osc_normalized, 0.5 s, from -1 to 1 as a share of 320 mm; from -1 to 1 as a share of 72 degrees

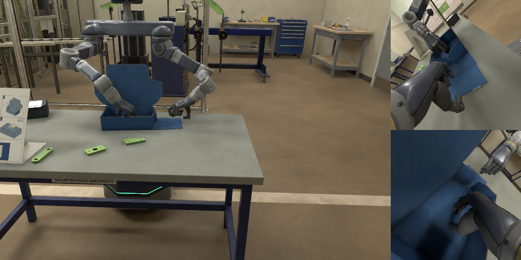R 505 62 18, -5 -12 -99, -29 95 -10, 27, tips 15 24 125, 23 66 124, 6 66 123, -10 40 66, -21 39 59. L 468 331 28, 2 -17 -99, -10 98 -17, 30, tips 16 -16 107, 16 -78 107, 6 -44 74, -10 -41 66, -21 -39 60. Base. Camera 1939 433 601, -92 -1 -40, -2 100 2

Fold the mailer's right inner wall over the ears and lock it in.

[0.000, -0.001, 0.000, 0.000, 0.000, 0.000, 0.08, 0.000, 0.000, 0.000, 0.000, 0.011, 0.000, 0.000, 0.012, 0.003, 0.000, 0.000, 0.000, 0.000, 0.000, 0.000, 0.001, -0.001, -0.013, 0.000, 0.000, 0.000, 0.38, 0.000, 0.000, 0.000, 0.000, 0.000, 0.000, 0.000, 0.000, 0.000, 0.000, 0.000, 0.000, 0.000, 0.000, 0.000, 0.000, 0.000, 0.000]
